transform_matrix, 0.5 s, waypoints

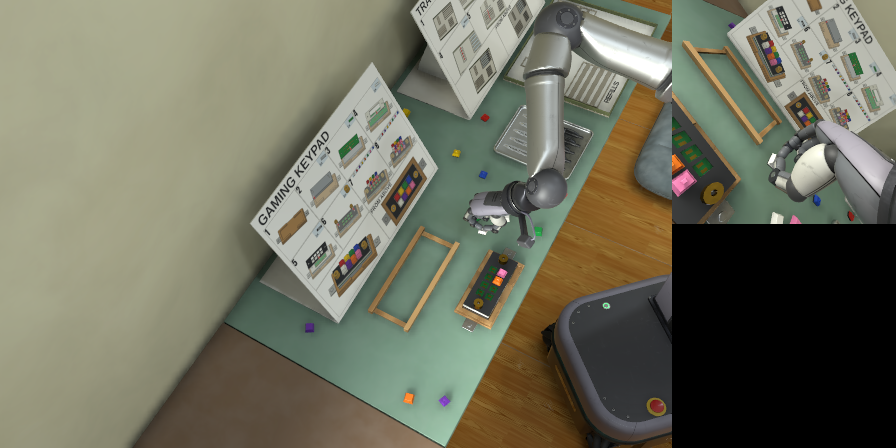R 482 -128 70, 0 0 -100, 77 -63 0, 0, tips 14 32 90, 16 44 92, 5 37 53, -8 36 47. Base. Camera 816 546 1312, -4 -53 -85, -97 24 -10
matrix: 0.635 0.773 0.003 0.482 0.773 -0.635 0.002 -0.128 0.004 0.001 -1.000 0.070; gripper: 0.000; thumb: 0.014 0.032 0.090; index: 0.016 0.044 0.092; middle: 0.005 0.037 0.053; ring: -0.008 0.036 0.047
base: 0.000 0.000 0.000

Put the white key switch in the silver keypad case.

matrix: 0.703 0.711 0.001 0.481 0.711 -0.703 0.000 -0.004 0.001 0.000 -1.000 0.070; thumb: 0.015 0.038 0.087; index: 0.017 0.039 0.089; ring: -0.008 0.035 0.048
